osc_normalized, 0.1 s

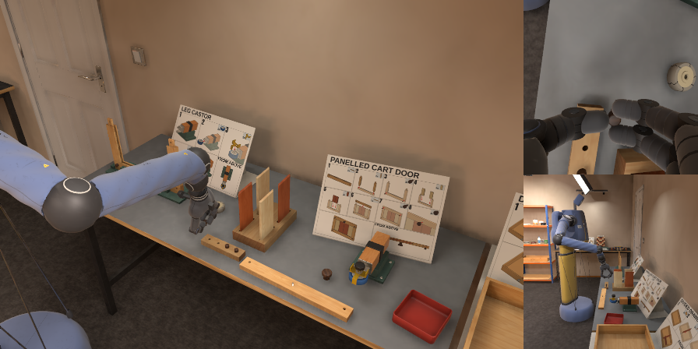R 769 -387 75, 16 29 -94, 81 50 29, 1, tips 0 -13 158, 15 10 160, -15 9 160. Base. Camera 319 -1587 1101, 42 73 -54, 86 -51 -2

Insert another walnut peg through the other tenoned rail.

[-0.027, 0.134, 0.009, 0.142, -0.050, -0.111, 1.00, 0.000, 0.000, 0.000, 0.000, 0.000, 0.000, 0.000, 0.000, 0.000, 0.000, 0.000, 0.000]
